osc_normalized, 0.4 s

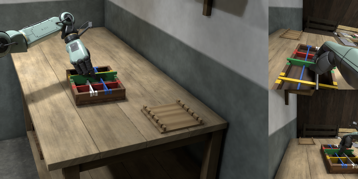R 542 119 74, 41 -6 -91, -15 -99 0, 0, tips 20 45 148, 23 65 150, 8 54 76, -14 52 68. Base. Camera 329 -1229 662, 26 86 -44, 96 -27 3

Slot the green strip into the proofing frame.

[0.000, 0.000, -0.026, 0.000, 0.000, 0.000, 1.00, 0.000, 0.000, 0.000, 0.000, 0.000, 0.000, 0.000, 0.000, 0.000, 0.000, 0.000, 0.000, 0.000, 0.000, 0.000]
